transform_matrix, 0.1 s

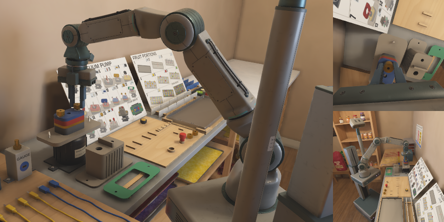R 496 410 199, 0 0 -100, -57 -82 0, 24. Base. Camera -482 594 563, 82 -44 -35, -44 -89 9
matrix: 0.824 -0.567 0.000 0.496 -0.567 -0.824 0.003 0.410 -0.002 -0.003 -1.000 0.199; gripper: 0.024
base: 0.000 0.000 0.000

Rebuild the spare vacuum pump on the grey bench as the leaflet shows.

matrix: 0.453 -0.891 0.001 0.496 -0.891 -0.453 0.003 0.410 -0.002 -0.002 -1.000 0.199; gripper: 0.000
